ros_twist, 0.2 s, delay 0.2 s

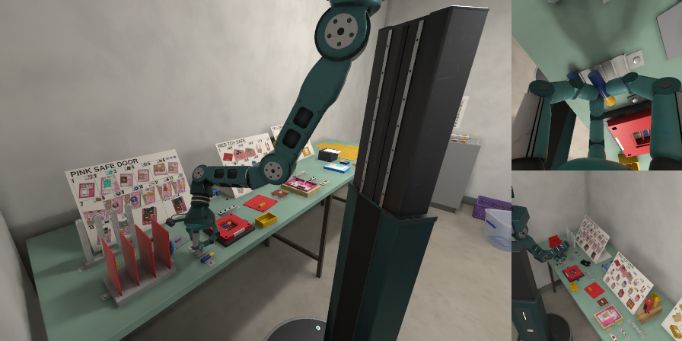R 427 -138 36, 0 0 -100, -28 -96 0, 8, tips 0 -7 136, 19 11 137, -7 4 136. Base. Camera 362 534 559, -16 -92 -35, -99 17 1

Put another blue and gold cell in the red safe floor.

twist: {linear: {x: -0.013, y: -0.101, z: 0.012}, angular: {x: 0.05, y: -0.05, z: 1.64}}
gripper: {position: 0.000}
thumb: {thumb_x: 0.000, thumb_y: 0.000, thumb_z: 0.000}
index: {index_x: 0.000, index_y: 0.000, index_z: 0.000}
middle: {middle_x: 0.000, middle_y: 0.000, middle_z: 0.000}
cmd_vel: {linear: {x: 0.000, y: 0.000}, angular: {z: 0.00}}
